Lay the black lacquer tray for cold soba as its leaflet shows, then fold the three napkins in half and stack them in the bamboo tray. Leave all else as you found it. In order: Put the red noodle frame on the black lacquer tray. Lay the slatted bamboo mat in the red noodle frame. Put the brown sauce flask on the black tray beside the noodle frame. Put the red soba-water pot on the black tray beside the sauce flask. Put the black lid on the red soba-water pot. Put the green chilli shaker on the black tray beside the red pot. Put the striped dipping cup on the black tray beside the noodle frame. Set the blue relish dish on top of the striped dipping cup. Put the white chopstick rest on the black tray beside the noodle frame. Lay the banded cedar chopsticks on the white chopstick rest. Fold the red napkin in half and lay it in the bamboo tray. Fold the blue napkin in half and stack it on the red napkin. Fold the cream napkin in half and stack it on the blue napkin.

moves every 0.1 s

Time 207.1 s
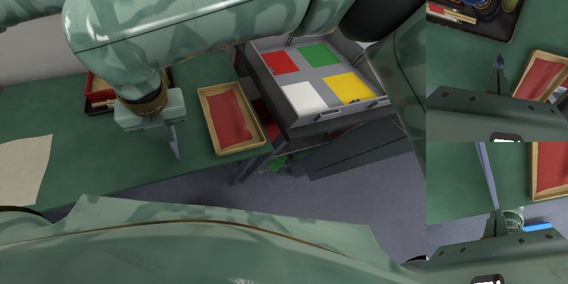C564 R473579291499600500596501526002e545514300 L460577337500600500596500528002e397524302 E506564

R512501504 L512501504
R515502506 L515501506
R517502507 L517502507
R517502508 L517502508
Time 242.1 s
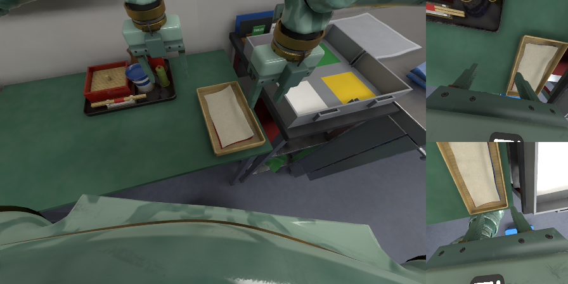C564 R531569311499600500596500527058e600512289 L466569332500600501598499518080e402520305 E506564

R510485503500503499509 L456496477499502500505
R512487504500504499500 L455495477499503500500
R513489505500505500509 L454495476499503501505
R514491505500505500500 L455495477499502501500
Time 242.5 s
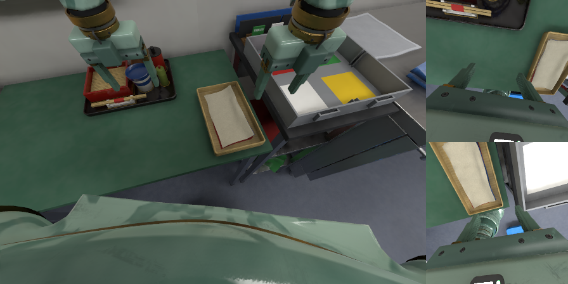C564 R536564313500600500598500521076e603508286 L447567322500600501599499514090e384520292 E506564

R514491505500504500508 L456495478499502500505
R514491505500504500500 L457496479499503500500
R514492505500504500509 L457496478499503501505
R515492506500505499500 L455495477499503501500
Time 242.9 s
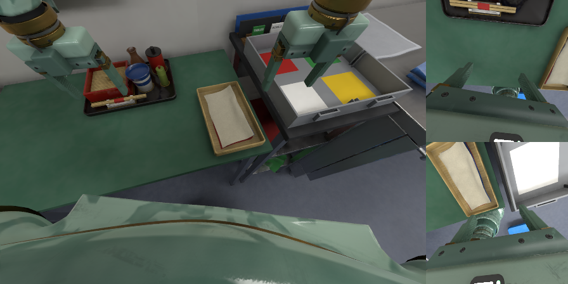C564 R543560316500600500599500515093e607507282 L429565313500600501599499510100e371523275 E506564

R515491506500505499509 L453495476499502500505
R515491505500504500500 L454495477499502500500
R515492505500504500506 L457496478499503501504
R514492505500504500500 L462496481
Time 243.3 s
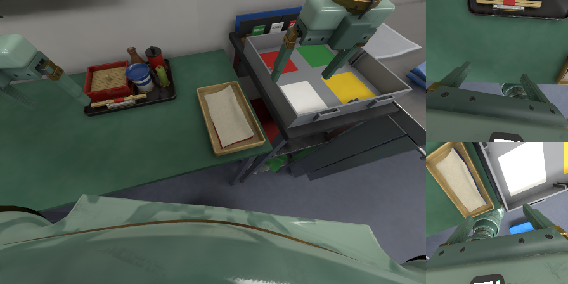C564 R549557318500600500600500508108e609506279 L410564304501600501600499507109e363529255 E506564

R511493504500503500500 L467497483500502501500
R507495502500502500500 L476498488
R504497501 L485499492499501500500
R502499501500501499500 L493499497
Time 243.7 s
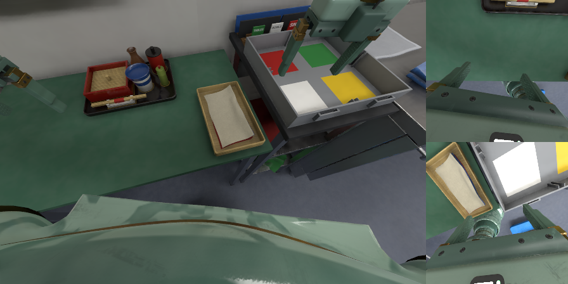C564 R552555320500600500600500505108e611505278 L401563299501600501600499505109e361533245 E506564

hold
hold
L500500499
hold
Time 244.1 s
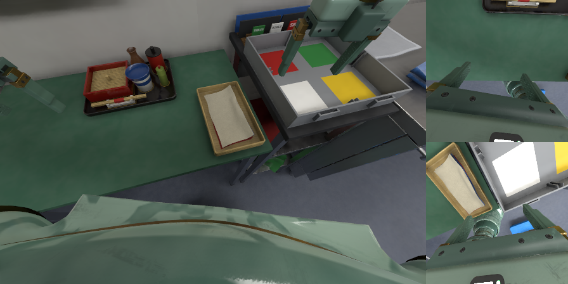C564 R552555320500600500600500505108e610505278 L401563300500600500600500505109e361533244 E506564

hold
hold
hold
hold
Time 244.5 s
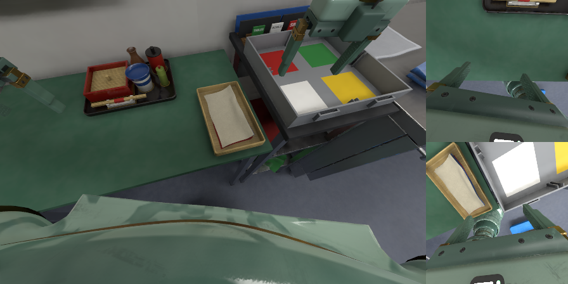C564 R552555320500600500600500505108e610505278 L401563300500600500600500505109e361533244 E506564

done
